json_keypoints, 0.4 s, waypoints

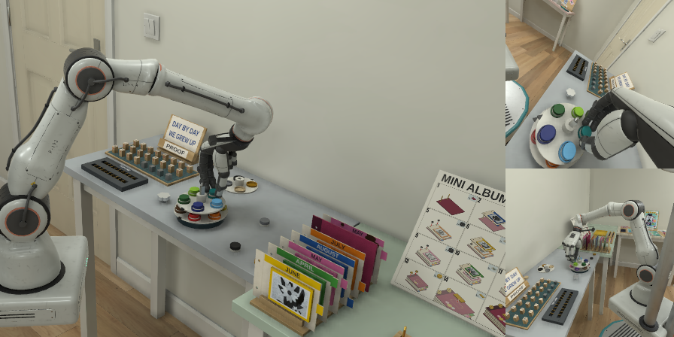R 534 206 879, 1 0 -100, -43 90 -1, 21, tips 21 46 177, 34 89 178, 8 88 178, -14 61 80, -31 59 72. Base. Camera 333 -1245 1595, 19 90 -40, 98 -17 8
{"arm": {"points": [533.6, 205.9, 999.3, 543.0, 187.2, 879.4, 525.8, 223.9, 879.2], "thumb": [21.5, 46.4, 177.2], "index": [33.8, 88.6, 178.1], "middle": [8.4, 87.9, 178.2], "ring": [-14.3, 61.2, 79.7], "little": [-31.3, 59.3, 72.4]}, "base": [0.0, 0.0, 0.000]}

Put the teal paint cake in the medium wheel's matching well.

{"arm": {"points": [542.6, 222.1, 1015.2, 553.1, 200.4, 895.3, 533.5, 243.0, 895.0], "thumb": [21.5, 43.8, 177.3], "index": [34.0, 92.4, 178.0], "middle": [8.3, 91.9, 178.3], "ring": [-14.4, 61.6, 79.3], "little": [-30.7, 59.3, 72.5]}}
